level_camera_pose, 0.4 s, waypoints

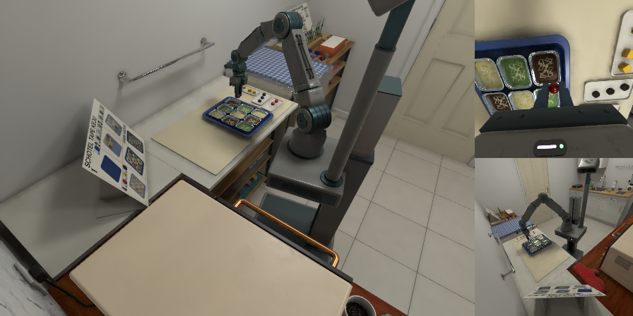R 32 785 1348, 1 100 0, 58 0 82, 20. Base. Camera 872, 2 69 73, 100 -3 0
R508696587501600500558500582020 B500500500

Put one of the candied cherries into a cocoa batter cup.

R501697587501600500558500582016
